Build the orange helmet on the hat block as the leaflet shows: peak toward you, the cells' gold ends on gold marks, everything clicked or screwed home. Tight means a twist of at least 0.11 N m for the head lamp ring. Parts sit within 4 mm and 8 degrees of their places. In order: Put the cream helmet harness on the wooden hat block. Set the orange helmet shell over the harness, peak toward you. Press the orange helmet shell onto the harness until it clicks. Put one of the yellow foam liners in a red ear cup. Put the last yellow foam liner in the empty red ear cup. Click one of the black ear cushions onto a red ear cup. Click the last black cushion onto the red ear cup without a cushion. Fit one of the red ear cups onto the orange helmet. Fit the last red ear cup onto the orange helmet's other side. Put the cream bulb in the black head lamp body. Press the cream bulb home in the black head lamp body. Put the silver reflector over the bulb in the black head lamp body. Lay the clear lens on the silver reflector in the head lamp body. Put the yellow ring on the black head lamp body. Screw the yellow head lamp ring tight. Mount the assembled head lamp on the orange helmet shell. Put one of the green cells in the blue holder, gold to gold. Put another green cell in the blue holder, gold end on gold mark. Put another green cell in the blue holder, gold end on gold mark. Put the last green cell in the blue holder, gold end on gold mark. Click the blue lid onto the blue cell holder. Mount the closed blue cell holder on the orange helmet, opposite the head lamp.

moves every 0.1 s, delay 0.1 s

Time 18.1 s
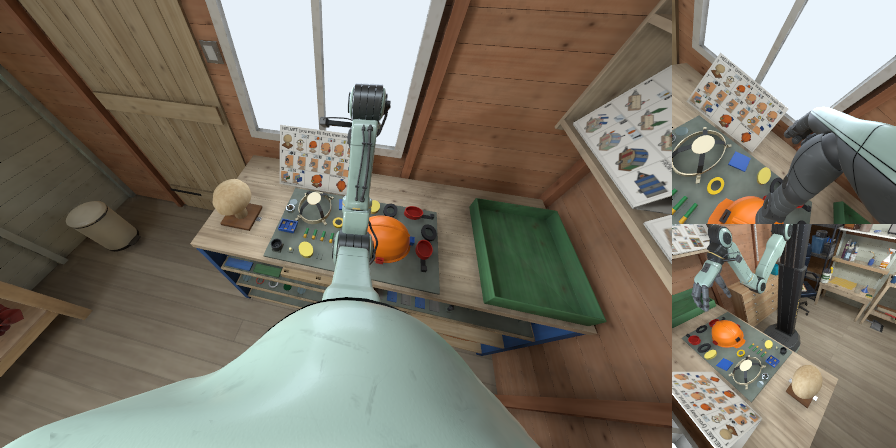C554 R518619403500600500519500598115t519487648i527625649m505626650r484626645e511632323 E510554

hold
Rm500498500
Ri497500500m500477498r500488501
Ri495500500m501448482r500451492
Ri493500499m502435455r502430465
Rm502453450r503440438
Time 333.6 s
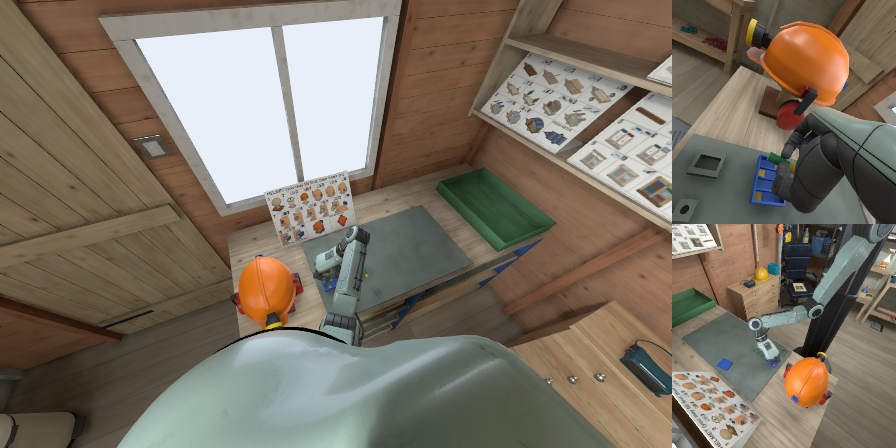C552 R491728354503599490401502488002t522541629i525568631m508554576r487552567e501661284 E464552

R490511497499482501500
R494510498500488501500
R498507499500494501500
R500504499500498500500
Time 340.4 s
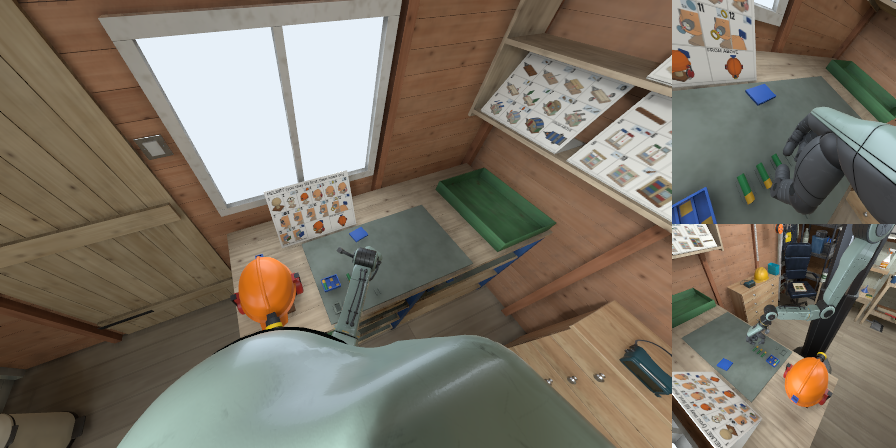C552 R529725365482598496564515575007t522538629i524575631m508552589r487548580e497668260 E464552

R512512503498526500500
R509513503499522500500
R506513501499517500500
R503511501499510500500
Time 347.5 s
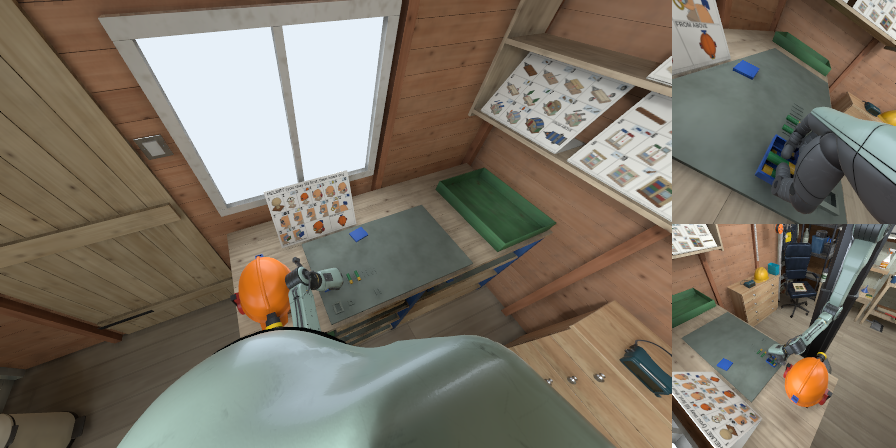C552 R494738353496599510594500533002t522540629i525568631m508554576r487551567e489670251 E464552

Rr500499500
R500501500t500499500i500502500
Rt500497500i499505500m500499505r500499504
Rt500497500i499506500m500500507r500499506
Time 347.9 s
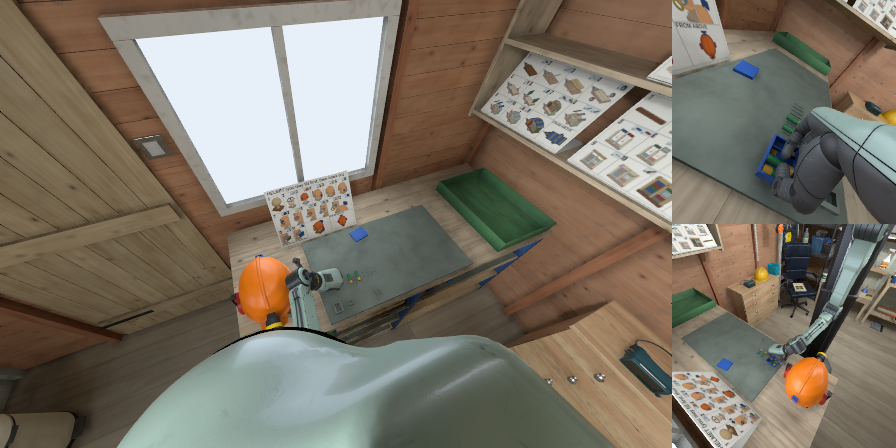C552 R493739353496599510594500533004t522539629i525569631m508554576r487550567e489670250 E464552

Rt500498500m500500507r500499506
Rt500501500m500500507r500499507
Rt500501500i500500499m500499506r500499506
Rm500499505
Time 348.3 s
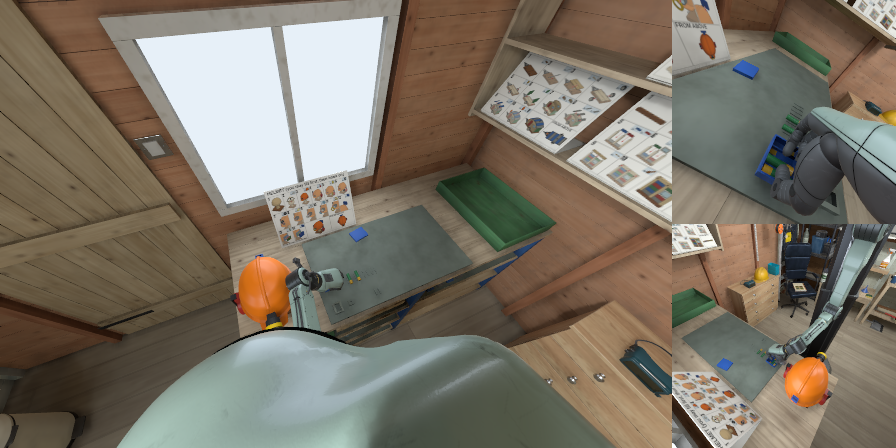C552 R493739353496599510594500533008t522538629i524575631m508553586r487549576e489670250 E464552

Rm500500502r500500502
Rm500500501r500500501
Rr500500501
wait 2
R500494500t500498500i499502500
R500488500
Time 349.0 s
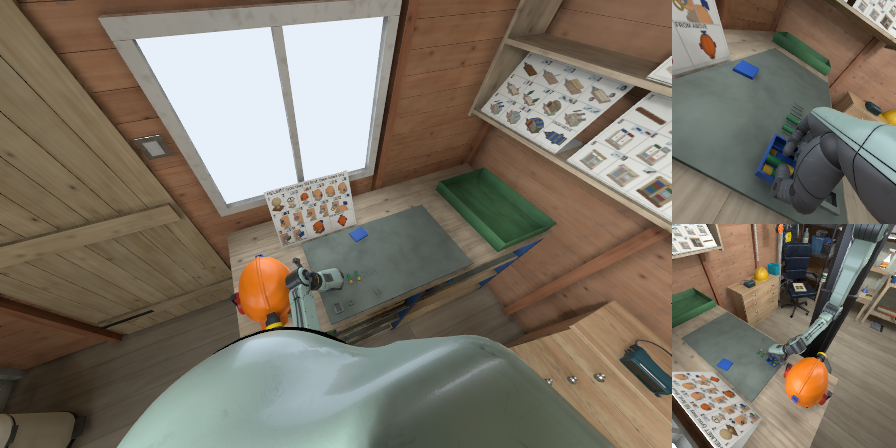C552 R493739353496599510594500533007t522538629i524574630m508553589r487548580e489670250 E464552

R500486500i500501500
R500488500
R500493500
hold
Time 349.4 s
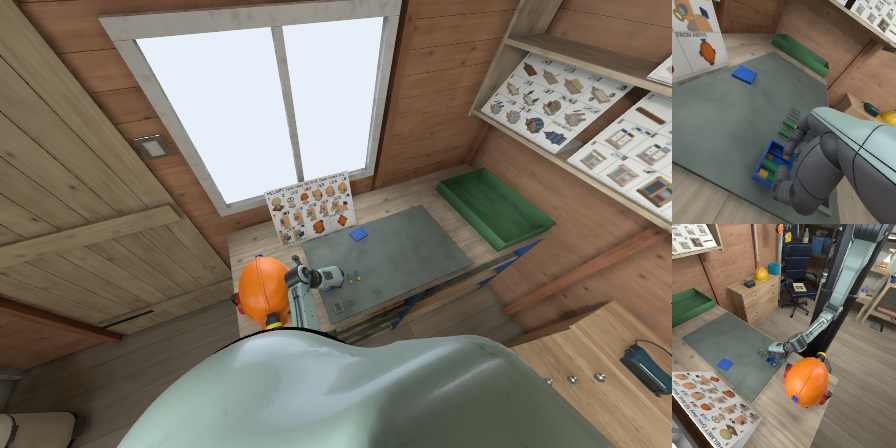C552 R494733353496599510594500533009t522536629i524576630m508553589r487548580e489670249 E464552

hold
hold
hold
R506498502500500501500t500502500i500499500
R514496505500500502500t500504499i500497499m500500498r500500498
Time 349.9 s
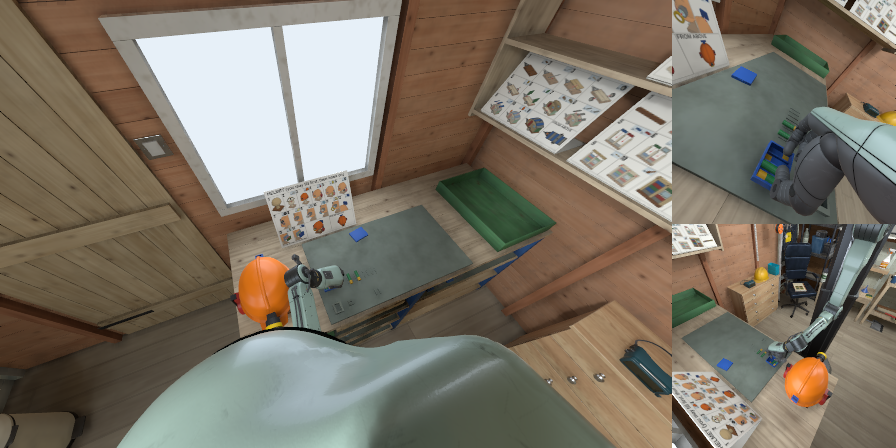C552 R494733353496599510594501533009t522536629i524576630m508553589r487548580e489670249 E464552

R527493509499499503500t500501500i500499500m500500501r499500500
R539491514498499505500m500500501r500500501
R547493516497499506500r500500501
R550496518497499506500
